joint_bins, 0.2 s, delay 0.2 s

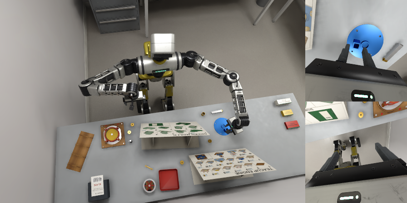R joints 114 59 -81 130 119 -103 76, 290 -200 222, 0 0 -100, -1 -100 0, 110. L joints 94 53 -101 59 96 -85 -71, 532 439 61, 0 0 -100, -97 -23 0, 38. Torso joints 348. Base. Camera 724 -168 1329, -36 7 -93, 16 99 2

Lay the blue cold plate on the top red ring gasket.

128 128 128 128 128 128 128 255 124 128 128 127 128 132 127 89 128 128 128 128
